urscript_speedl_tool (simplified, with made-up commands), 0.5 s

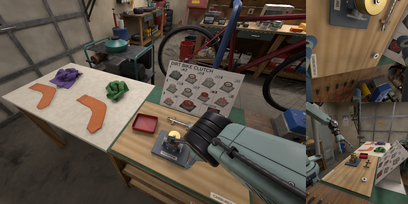R 171 428 214, 26 89 37, 61 -45 65, 142, tips 0 -82 147, 71 41 147, -71 41 147. Base. Camera 615, 0 69 72, 100 0 0

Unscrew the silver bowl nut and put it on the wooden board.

speedl(in_tool([0.117, 0.015, -0.018, 0.18, 0.39, 1.38]), a=5)
rq_move(0)
set_thumb([0.000, 0.000, 0.000])
set_index([0.000, 0.000, 0.000])
set_middle([0.000, 0.000, 0.000])
set_base([0.000, 0.000, 0.000])
